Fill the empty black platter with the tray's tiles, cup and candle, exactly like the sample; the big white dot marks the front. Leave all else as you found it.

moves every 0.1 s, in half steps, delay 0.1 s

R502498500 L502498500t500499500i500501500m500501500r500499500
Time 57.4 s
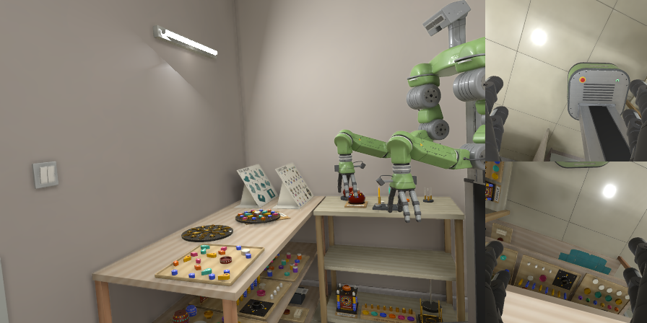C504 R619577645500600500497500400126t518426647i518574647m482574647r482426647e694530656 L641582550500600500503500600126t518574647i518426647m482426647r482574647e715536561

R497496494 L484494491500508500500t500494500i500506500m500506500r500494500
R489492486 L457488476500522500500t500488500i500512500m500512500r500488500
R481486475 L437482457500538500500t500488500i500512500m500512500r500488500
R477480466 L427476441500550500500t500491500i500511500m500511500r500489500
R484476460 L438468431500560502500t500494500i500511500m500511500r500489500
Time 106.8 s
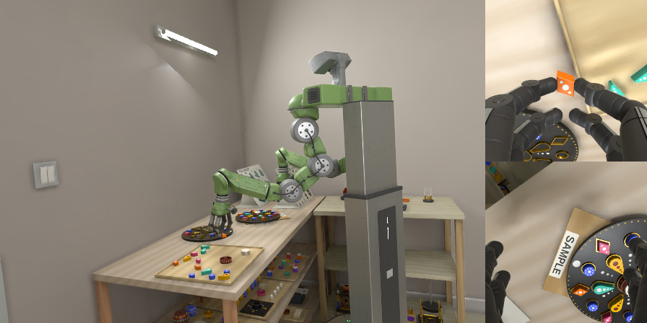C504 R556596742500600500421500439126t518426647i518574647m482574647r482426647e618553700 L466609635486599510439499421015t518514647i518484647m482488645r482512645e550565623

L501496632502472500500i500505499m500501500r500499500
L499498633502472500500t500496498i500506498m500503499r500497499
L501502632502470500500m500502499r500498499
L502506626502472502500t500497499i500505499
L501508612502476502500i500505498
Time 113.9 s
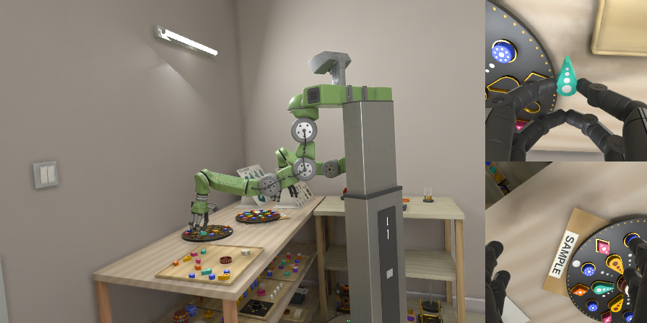C504 R556596741500600500421500439126t518426647i518574647m482574647r482426647e618553700 L437609650480598508461500408018t518517647i518483646m482493643r482506643e524556631

L478496627500524502500t500494498i500508498m500496501r500504501
L478500627500524502500t500496498i500506498m500495501r500505501
L479504614502522502500t500496499i500505499m500494502r500506502
L482508597502518500500r500504501
L487512572502514502500t500493498i500510497m500502500r500498500
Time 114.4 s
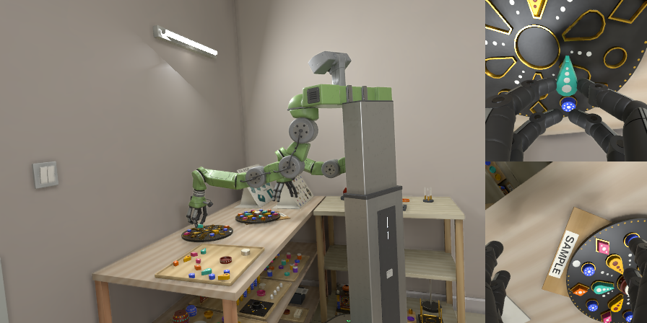C504 R556596742500600500421500439126t518426647i518574647m482574647r482426647e618553700 L430610684482598513442500419019t518518647i518483647m482488645r482512645e512547646

L493514550502510502500t500491497i500513495m500506498r500494498
L499508525t500492497i500512495m500505498r500495498
Li500511496m500502499r500498499
L504498497500500502500t500494498i500508498m500498501r500502501
Lt500495498i500507498m500496502r500504502
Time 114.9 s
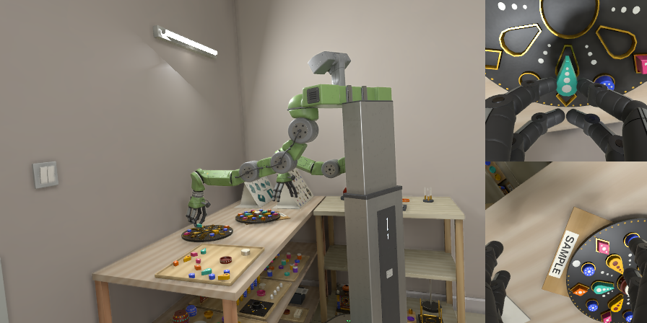C504 R556596741500600500421500439126t518426647i518574647m482574647r482426647e618553700 L429612693483597514437500422018t518517647i518483647m482491643r482508643e509544650

L502500498t500496499i500506499m500496502r500504502
L502508498i500506498m500496501r500504501
L504516497t500497499i500505499m500497501r500503501
L504516499m500497501r500503501
L504512499i500504499
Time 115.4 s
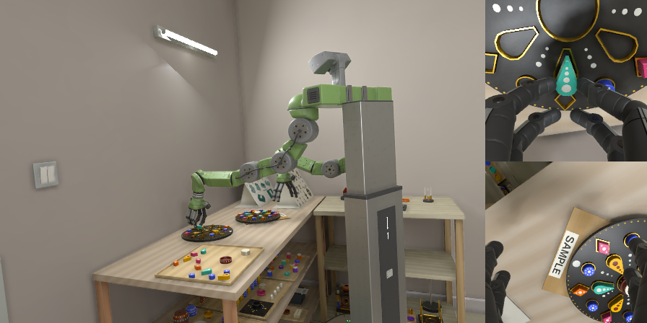C504 R556596741500600500421500439126t518426647i518574647m482574647r482426647e618553700 L429615693482597514437500422019t518518647i518482648m482486646r482513645e509545650

L504510499i500505498
L502506500
Li500506498m500501500r500499500
Lt500495499i500508498m500503499r500497499
Lt500494498i500510497m500505498r500495498
